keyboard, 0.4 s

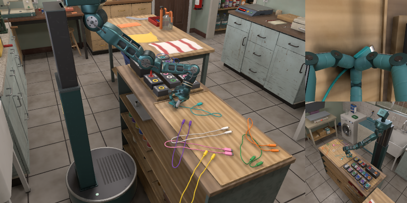R 137 822 1241, -38 89 26, 14 -22 97, 2, tips 0 -12 135, 5 3 133, -10 5 135. Base. Camera 1717, 1 54 84, 100 -1 0

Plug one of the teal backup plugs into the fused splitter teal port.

> r21 x2 middle 1 0 0
